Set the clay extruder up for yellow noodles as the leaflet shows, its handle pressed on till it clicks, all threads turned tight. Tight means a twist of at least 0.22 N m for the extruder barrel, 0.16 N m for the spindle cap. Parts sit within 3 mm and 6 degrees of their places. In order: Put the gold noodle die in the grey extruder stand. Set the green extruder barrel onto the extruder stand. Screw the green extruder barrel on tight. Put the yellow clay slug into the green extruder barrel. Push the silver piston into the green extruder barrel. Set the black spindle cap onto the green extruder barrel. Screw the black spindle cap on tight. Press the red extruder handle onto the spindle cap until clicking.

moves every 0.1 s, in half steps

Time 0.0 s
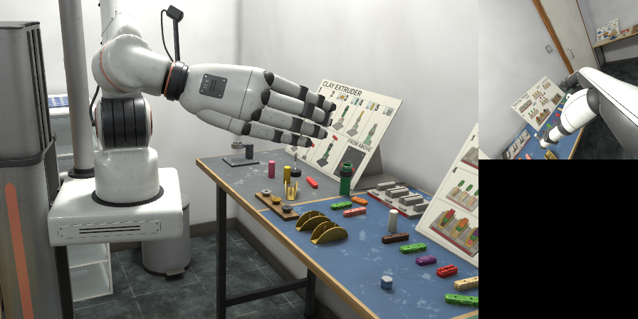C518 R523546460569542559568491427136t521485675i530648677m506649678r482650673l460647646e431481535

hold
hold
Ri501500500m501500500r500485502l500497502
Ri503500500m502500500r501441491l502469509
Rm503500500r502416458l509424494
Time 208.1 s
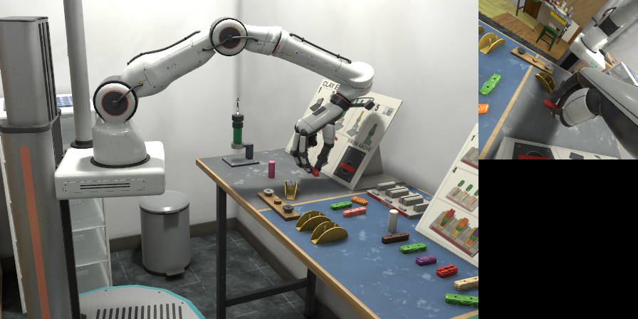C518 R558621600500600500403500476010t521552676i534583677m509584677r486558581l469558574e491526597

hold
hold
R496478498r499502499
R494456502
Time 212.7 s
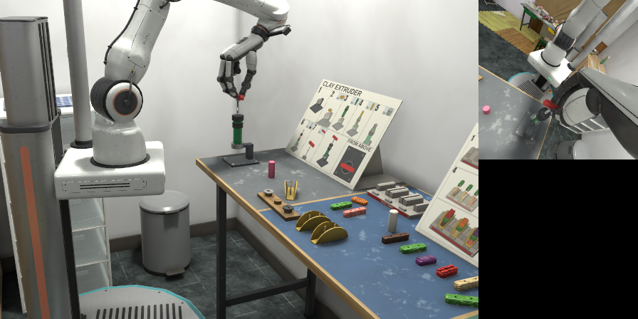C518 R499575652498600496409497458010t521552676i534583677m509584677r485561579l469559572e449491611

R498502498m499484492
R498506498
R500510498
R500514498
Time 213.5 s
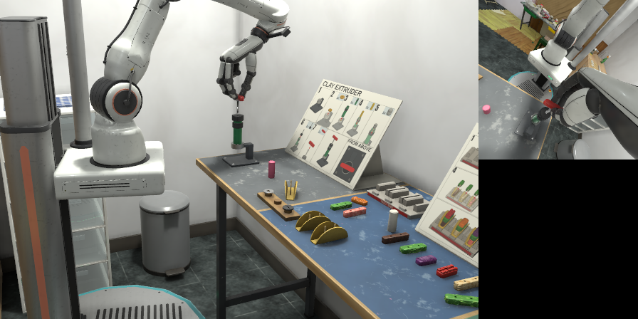C518 R499577652499600497409497458009t521553676i534583677m508583676r485561579l469559572e449491611

R500524498
hold
hold
hold
R500510498
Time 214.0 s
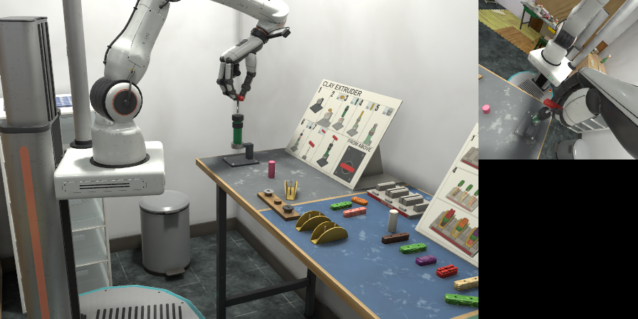C518 R499577652499600497409497458009t521553676i534583677m510583676r485561579l469559572e449491611

R500498498
R500496498
R500494498
hold
hold
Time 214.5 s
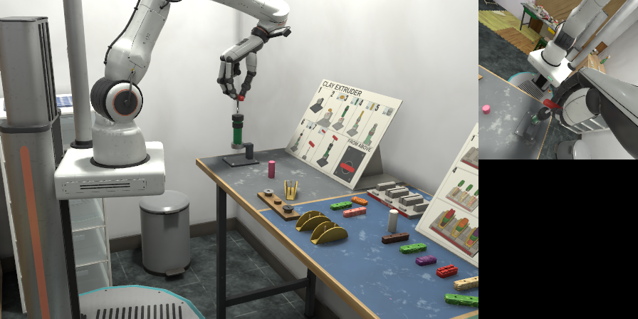C518 R499576652498600497409497458010t521553676i534584678m510584677r485561579l469559572e449492611

hold
R498494498t502518494i498491497m499492497
R498492498t501500500i500499500m500499500
Rt500499500i500501500m500501500
R500490498t500499500i500502500m500502500
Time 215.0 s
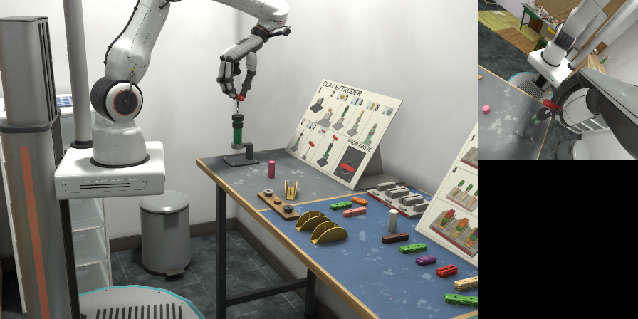C518 R499576652498600497409497458013t522551676i534585678m510585678r485561579l469559572e449491611

R498478496500500498500t500499499i500502499m500502499
R496464494502500496500t500498499i500502499m500502499
R482450487502500494500t500490500i500508500m500508500r500498505l501498504
R469444477502500492500t500485501i500513501m500513501l500498504
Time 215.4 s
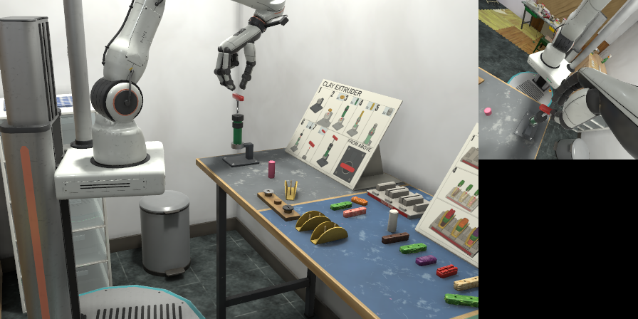C518 R498568651501600498409500458020t522548676i534589677m510589677r485561580l469559573e445489608

R453452468502500492500t500481501i500517501m499517501r500497509l501497508
R445468462502500494500t500481500i500518500m499518500r500499506l500499505
R447478464502500496500t500485500i500513500m499513500r500500505l501500505
R457482468r500500503l501500502
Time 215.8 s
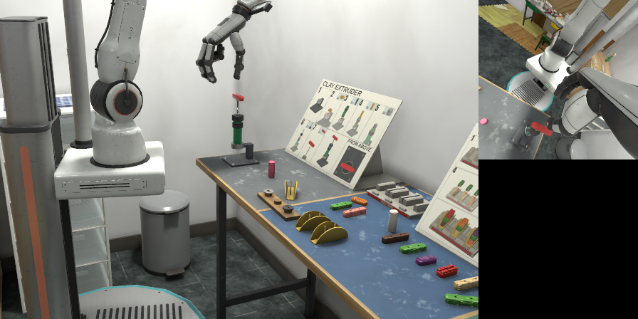C518 R487560643507600501410507458067t522523676i534611678m509612678r486558590l469556581e431483598

R467486477500500500500i500502500m500502500r500500503l501500502
R477492483500500500500r500500503l500500502
R486496489r500499502l500500502
Rr500499502
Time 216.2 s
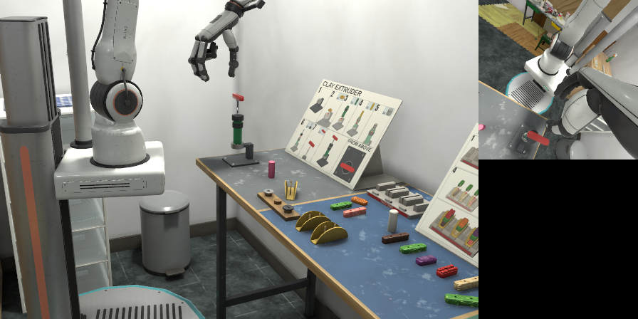C518 R483558640508600501410508458070t522521676i534612678m509612678r486558593l469556584e426481594

Rl501499501
hold
hold
hold
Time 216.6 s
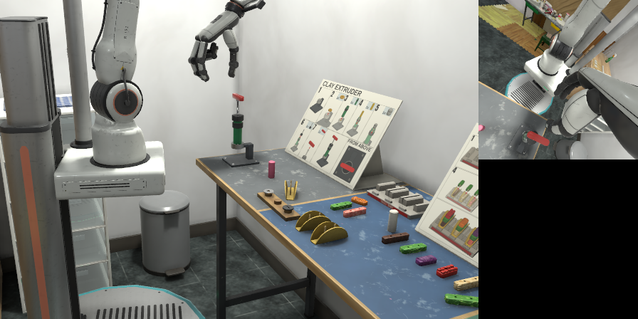C518 R483558640508600501410507458070t522521676i534612678m509612678r486557594l470555584e426481594

hold
hold
hold
hold
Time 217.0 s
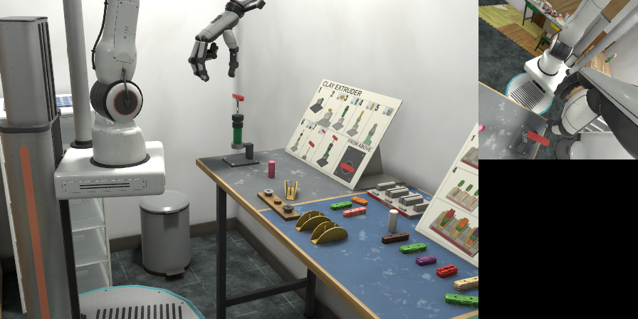C518 R483558640508600501410507458070t522521676i534612678m509612678r486557594l470555584e426481594

hold
hold
hold
hold
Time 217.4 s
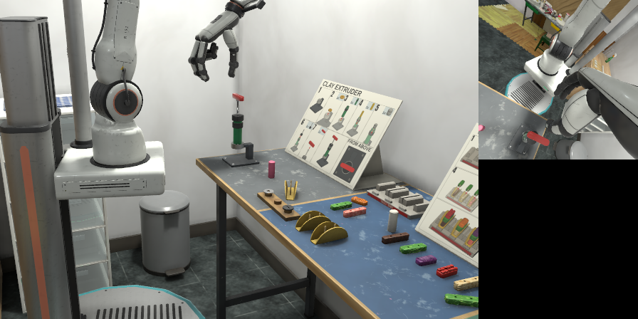C518 R483558640508600501410507458070t522521676i534612678m509612678r486557594l470555584e426481594

done
